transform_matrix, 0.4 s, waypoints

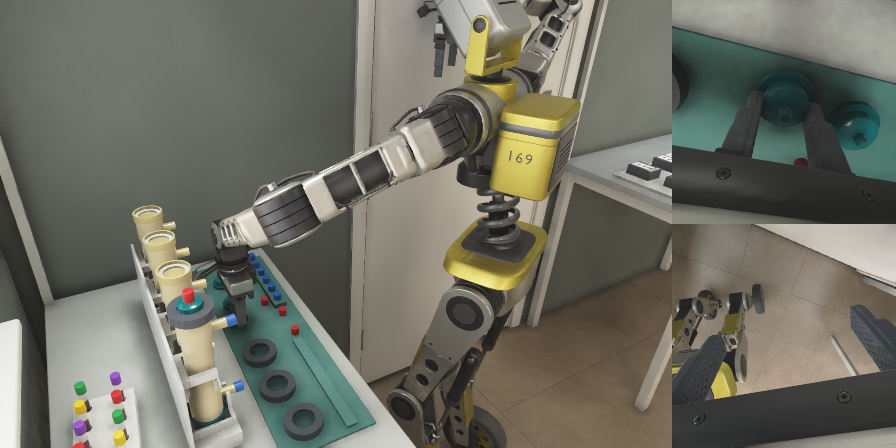R 275 -318 1226, 3 -7 -100, 13 -99 7, 110. L 391 405 791, 0 0 -100, 89 -45 0, 36. Base. Camera -291 1003 1503, 50 -72 -48, -82 -58 1
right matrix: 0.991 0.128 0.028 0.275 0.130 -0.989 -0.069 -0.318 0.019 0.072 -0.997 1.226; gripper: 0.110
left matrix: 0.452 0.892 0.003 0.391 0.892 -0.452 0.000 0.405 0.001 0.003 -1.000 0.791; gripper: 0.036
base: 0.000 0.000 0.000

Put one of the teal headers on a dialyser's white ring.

right matrix: 0.991 0.128 0.029 0.275 0.130 -0.989 -0.069 -0.318 0.019 0.072 -0.997 1.226
left matrix: 0.452 0.892 0.023 0.357 0.891 -0.452 0.040 0.442 0.046 0.002 -0.999 0.944; gripper: 0.025
